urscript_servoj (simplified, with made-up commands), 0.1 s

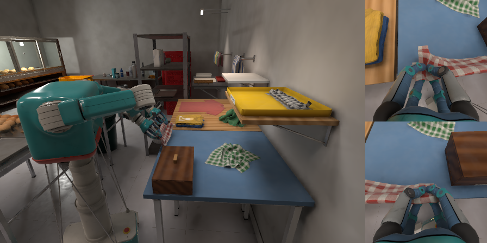R joints 101 13 -100 106 -123 97 95, 439 -28 87, 68 -29 -67, -71 -48 -52, 3, tips 0 -7 124, 7 0 124, 0 9 125, -9 0 124. L joints 51 57 -57 120 -140 56 8, 507 153 86, 61 -40 -69, 13 -81 58, 2, tips 0 8 124, 10 0 125, 0 -7 128, -9 0 125. Torso joints 405. Base. Camera 315 -994 567, 25 89 -38, 96 -27 -2
right: servoj([1.7624, 0.2348, -1.7498, 1.8437, -2.1499, 1.6930, 1.6545])
right: rq_move(250)
right: set_thumb([0.000, -0.007, 0.124])
right: set_index([0.007, 0.000, 0.124])
right: set_middle([0.000, 0.009, 0.125])
right: set_ring([-0.009, 0.000, 0.124])
left: servoj([0.8928, 0.9970, -0.9943, 2.1024, -2.4399, 0.9726, 0.1424])
left: rq_move(251)
left: set_thumb([0.000, 0.008, 0.124])
left: set_index([0.010, 0.000, 0.125])
left: set_middle([0.000, -0.007, 0.128])
left: set_ring([-0.009, 0.000, 0.125])
set_torso([0.405])
set_base([0.000, 0.000, 0.0000])

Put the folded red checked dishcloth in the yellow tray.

right: servoj([1.7673, 0.2418, -1.7447, 1.8471, -2.1457, 1.6948, 1.6502])
right: rq_move(255)
right: set_thumb([0.000, 0.025, 0.096])
right: set_index([-0.034, 0.000, 0.080])
right: set_middle([0.000, -0.035, 0.079])
right: set_ring([0.031, 0.000, 0.083])
left: servoj([0.9003, 0.9963, -0.9907, 2.1018, -2.4309, 0.9782, 0.1405])
left: rq_move(255)
left: set_thumb([0.000, -0.025, 0.096])
left: set_index([-0.033, 0.000, 0.080])
left: set_middle([0.000, 0.043, 0.078])
left: set_ring([0.033, 0.000, 0.080])
set_base([0.000, 0.000, 0.0002])
